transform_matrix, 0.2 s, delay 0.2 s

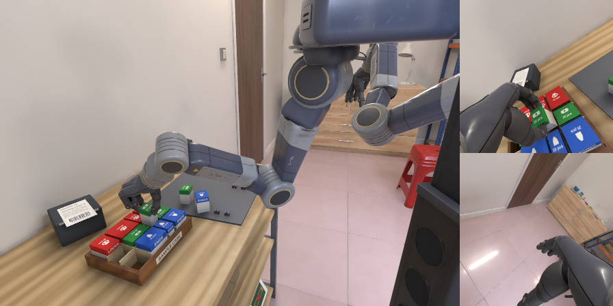R 533 -64 1058, 0 0 -100, 100 0 0, 96, tips 15 -12 123, 21 106 124, 4 106 125, -13 107 122, -28 104 102. L 117 627 887, 17 7 -98, -37 -92 -13, 29, tips 15 -25 124, 24 -69 125, 6 -69 125, -10 -43 56, -22 -42 51. Base. Camera -450 377 1259, 93 4 -37, 2 -100 -5
right matrix: 0.000 1.000 -0.003 0.533 1.000 0.000 -0.003 -0.064 -0.003 -0.003 -1.000 1.058; gripper: 0.096; thumb: 0.015 -0.012 0.123; index: 0.021 0.106 0.124; middle: 0.004 0.106 0.125; ring: -0.013 0.107 0.122; little: -0.028 0.104 0.102
left matrix: 0.914 -0.369 0.170 0.117 -0.384 -0.921 0.068 0.627 0.131 -0.127 -0.983 0.887; gripper: 0.029; thumb: 0.015 -0.025 0.124; index: 0.024 -0.069 0.125; middle: 0.006 -0.069 0.125; ring: -0.010 -0.043 0.056; little: -0.022 -0.042 0.051
base: 0.000 0.000 0.000

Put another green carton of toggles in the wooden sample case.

right matrix: 0.000 1.000 -0.001 0.533 1.000 0.000 -0.002 -0.064 -0.002 -0.001 -1.000 1.058
left matrix: 0.913 -0.371 0.169 0.114 -0.387 -0.919 0.070 0.625 0.129 -0.129 -0.983 0.879; gripper: 0.014; thumb: 0.015 -0.033 0.122; index: 0.023 -0.065 0.124; middle: 0.007 -0.063 0.123; little: -0.021 -0.041 0.051
